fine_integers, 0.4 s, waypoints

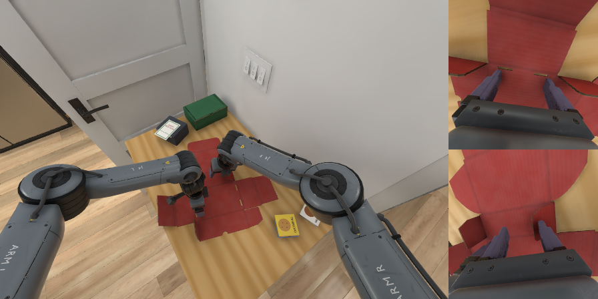R 607 52 55, 11 22 -97, 30 -94 -18, 62. L 483 129 15, 0 0 -100, 95 31 0, 88. Base. Head 4 55. Camera 232 5 770, 58 4 -82, 6 -100 0
60741,5174,5485,-28955,-4340,-2108,6166,48289,12873,1473,-18471,-25401,0,8809,0,0,0,627,9567

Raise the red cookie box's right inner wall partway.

59031,-5175,8680,-29536,-4499,-1149,6164,48284,12809,273,-18505,-25410,20,8841,-18,-1,0,609,9563
